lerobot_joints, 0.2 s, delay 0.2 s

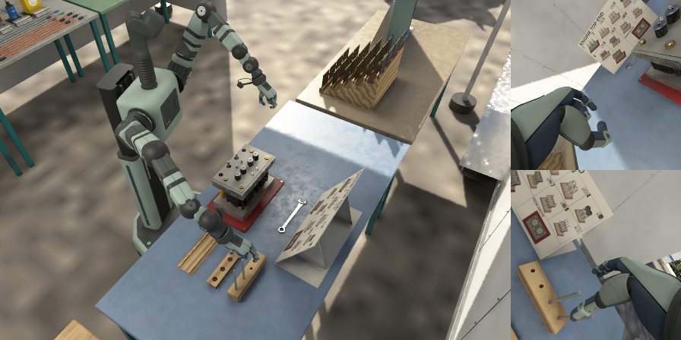R joints 124 33 -18 53 -24 -31 -20, 629 -508 216, 3 0 -100, 100 1 3, 70, tips 13 -3 105, 20 77 106, 5 82 105, -8 34 55. L joints 162 26 14 119 17 -9 -29, 500 203 282, 0 0 -100, -96 29 0, 14, tips 14 -21 90, 14 -59 91, 5 -36 62, -8 -34 56. Torso joints 723. Base. Camera 907 -1173 1428, -22 64 -74, 95 31 -1
{"right_j1.pos": 123.7, "right_j2.pos": 33.3, "right_j3.pos": -17.7, "right_j4.pos": 52.7, "right_j5.pos": -24.0, "right_j6.pos": -30.6, "right_j7.pos": -19.5, "right_grip.pos": 87, "right_thumb_x.pos": 12.7, "right_thumb_y.pos": -3.4, "right_thumb_z.pos": 105.1, "right_index_x.pos": 19.5, "right_index_y.pos": 77.4, "right_index_z.pos": 106.4, "right_middle_x.pos": 5.4, "right_middle_y.pos": 81.5, "right_middle_z.pos": 105.3, "right_ring_x.pos": -8.4, "right_ring_y.pos": 33.7, "right_ring_z.pos": 55.3, "left_j1.pos": 161.8, "left_j2.pos": 26.3, "left_j3.pos": 14.5, "left_j4.pos": 118.9, "left_j5.pos": 17.2, "left_j6.pos": -8.9, "left_j7.pos": -28.6, "left_grip.pos": 17, "left_thumb_x.pos": 13.8, "left_thumb_y.pos": -20.9, "left_thumb_z.pos": 90.0, "left_index_x.pos": 14.2, "left_index_y.pos": -58.5, "left_index_z.pos": 91.2, "left_middle_x.pos": 5.4, "left_middle_y.pos": -36.3, "left_middle_z.pos": 62.2, "left_ring_x.pos": -8.1, "left_ring_y.pos": -33.8, "left_ring_z.pos": 55.6, "t1.pos": 722.6, "forward.pos": 0.0, "left.pos": 0.0, "turn_left.pos": 0.0}

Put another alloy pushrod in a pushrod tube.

{"right_j1.pos": 123.9, "right_j2.pos": 33.2, "right_j3.pos": -17.9, "right_j4.pos": 53.4, "right_j5.pos": -24.0, "right_j6.pos": -30.1, "right_j7.pos": -19.7, "right_grip.pos": 55, "right_thumb_x.pos": 12.8, "right_thumb_y.pos": 9.8, "right_thumb_z.pos": 104.3, "right_index_x.pos": 19.7, "right_index_y.pos": 64.8, "right_index_z.pos": 105.3, "right_middle_x.pos": 5.3, "right_middle_y.pos": 63.6, "right_middle_z.pos": 105.3, "right_ring_x.pos": -8.4, "right_ring_y.pos": 33.6, "right_ring_z.pos": 54.7, "left_j1.pos": 161.8, "left_j2.pos": 26.3, "left_j3.pos": 14.5, "left_j4.pos": 118.9, "left_j5.pos": 17.2, "left_j6.pos": -8.9, "left_j7.pos": -28.6, "left_grip.pos": 17, "left_thumb_x.pos": 13.7, "left_thumb_y.pos": -20.9, "left_thumb_z.pos": 90.0, "left_index_x.pos": 14.0, "left_index_y.pos": -57.7, "left_index_z.pos": 91.6, "left_middle_x.pos": 5.4, "left_middle_y.pos": -36.3, "left_middle_z.pos": 62.3, "left_ring_x.pos": -8.1, "left_ring_y.pos": -33.8, "left_ring_z.pos": 55.7, "t1.pos": 722.6, "forward.pos": -0.2, "left.pos": 0.3, "turn_left.pos": 0.0}
